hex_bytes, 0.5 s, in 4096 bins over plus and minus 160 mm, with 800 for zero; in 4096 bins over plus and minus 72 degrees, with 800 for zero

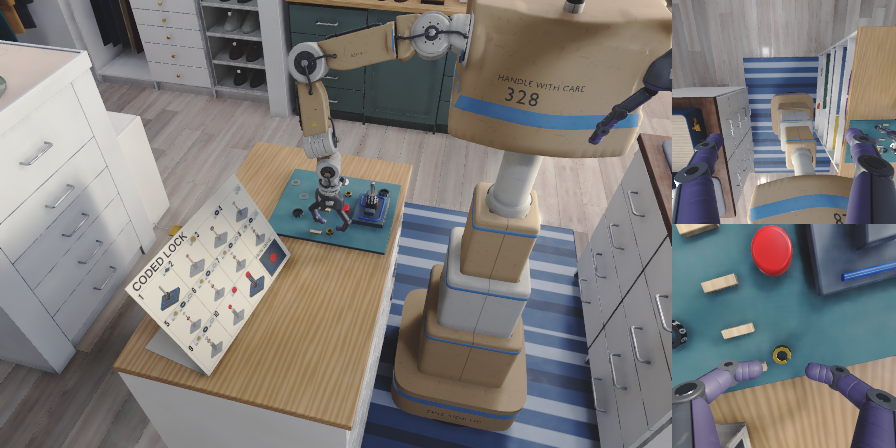R -24 1023 1018, 0 100 0, 86 0 -52, 40, tips 0 -28 130, 0 28 131. L 491 446 630, 0 100 -1, -97 0 22, 126, tips 0 75 146, 0 -74 147. Base. Camera 1062, 0 70 71, 100 1 0

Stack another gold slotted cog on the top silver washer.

7FC7FB826800800800C078008677F98007BF8017FF7FC800800800800000800800800800800800800800800
